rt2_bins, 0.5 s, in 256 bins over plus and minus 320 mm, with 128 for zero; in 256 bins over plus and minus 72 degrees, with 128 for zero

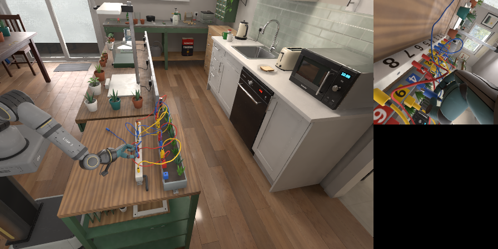R 640 -122 921, 94 -11 -34, 12 99 1, 2, tips 14 28 90, 15 47 91, 5 38 52. Base. Camera 696 -751 1595, 21 75 -63, 97 -22 6

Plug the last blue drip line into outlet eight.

0 128 128 117 129 129 129 255 128 128 128 128 127 127 128 128 128 128 128 128
